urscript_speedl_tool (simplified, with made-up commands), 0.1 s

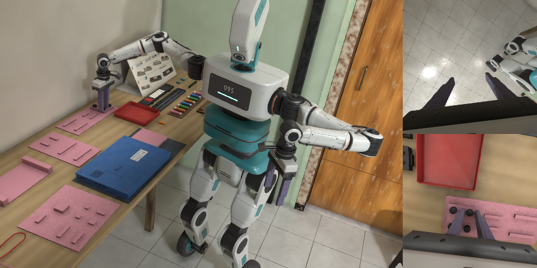R -391 1063 1952, 0 100 0, -41 0 -91, 32. L 367 919 1179, -1 100 0, -27 -1 96, 94. Base. Camera 1094, 6 51 86, 99 -12 0

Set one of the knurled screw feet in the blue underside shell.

right: speedl(in_tool([0.000, 0.000, 0.000, 0.00, 0.00, 0.00]), a=5)
right: rq_move(235)
left: speedl(in_tool([0.000, 0.000, 0.000, 0.00, 0.00, 0.00]), a=5)
left: rq_move(67)
set_base([0.000, 0.000, 0.00])
